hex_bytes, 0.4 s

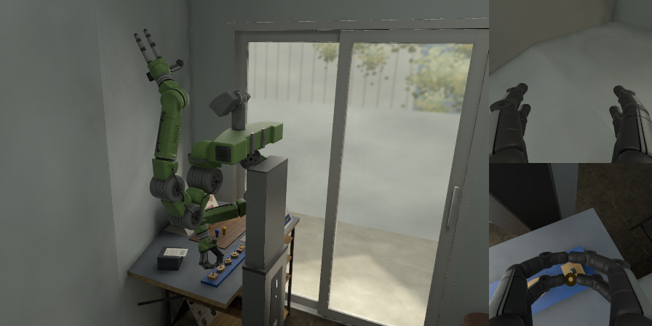R -127 1020 1650, 37 84 -40, -74 0 -67, 0, tips 18 -9 130, 18 4 130, -18 15 131, -18 -15 130. L -354 -3 1476, -46 -68 57, 10 60 79, 126, tips 18 74 147, 18 -74 147, -18 -74 147, -18 74 147. Base. Camera 1099, 0 28 96, 100 -2 0

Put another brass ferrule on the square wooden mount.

8317F784D81F8037BAFFF800800800800800800800800800800800800800800800800800800000800800800800800800800800800800800800800800800
